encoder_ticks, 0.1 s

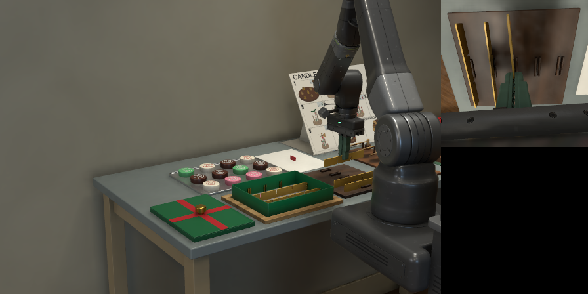R joints 12 46 92 0 42 68, 514 -161 87, 0 0 -100, 98 18 0, 2. Torso joints 536. Base. Camera -1036 982 685, 87 -41 -29, -43 -90 -1
2181,2567,3100,2049,2524,2822,2,536,0,0,2048

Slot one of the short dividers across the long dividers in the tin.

2154,2548,3123,2049,2521,2761,0,536,0,0,2048
